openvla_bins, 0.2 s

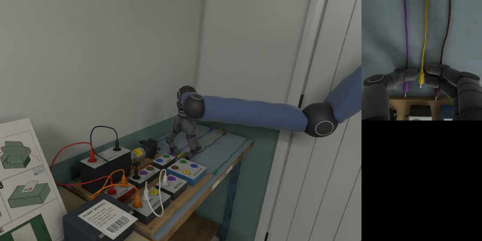R 3 150 1038, -8 94 33, 83 25 -51, 15, tips 0 -19 158, 15 18 160, -15 18 160. Base. Camera 1304, 8 -94 -33

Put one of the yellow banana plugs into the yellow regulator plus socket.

128 128 128 128 128 128 11 128 132 129 128 124 128 128 124 129 128 128 128
